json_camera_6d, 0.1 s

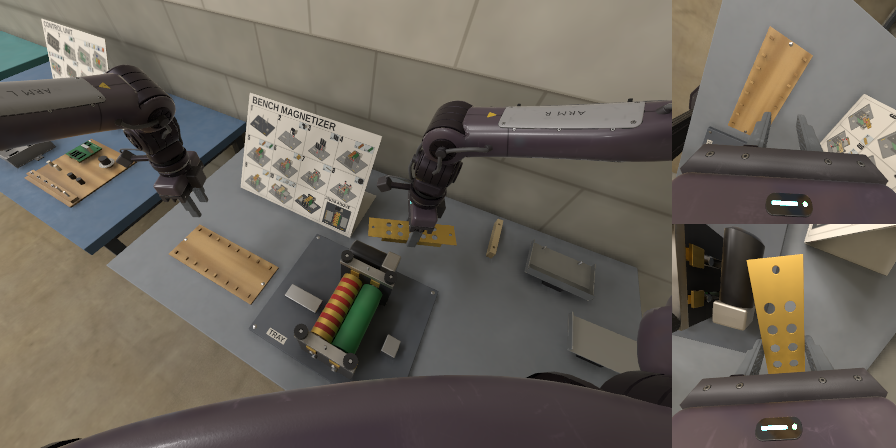R 182 17 661, 0 58 81, 12 -81 58, 56. L -329 -45 658, 0 59 81, 8 -81 59, 36. Base. Camera 1509, 0 -59 -81
{"right": {"position": [0.182, 0.017, 0.661], "rotation": [-0.992, -0.103, 0.070, 0.124, -0.806, 0.578], "gripper": 0.056}, "left": {"position": [-0.329, -0.045, 0.658], "rotation": [-0.997, -0.062, 0.043, 0.076, -0.807, 0.586], "gripper": 0.036}, "base": [0.000, 0.000, 0.000]}

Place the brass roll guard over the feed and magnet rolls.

{"right": {"position": [0.162, 0.019, 0.631], "rotation": [-1.000, 0.020, -0.019, -0.028, -0.811, 0.584], "gripper": 0.053}, "left": {"position": [-0.329, -0.045, 0.658], "rotation": [-0.997, -0.062, 0.043, 0.075, -0.807, 0.586], "gripper": 0.036}, "base": [0.000, 0.000, 0.000]}
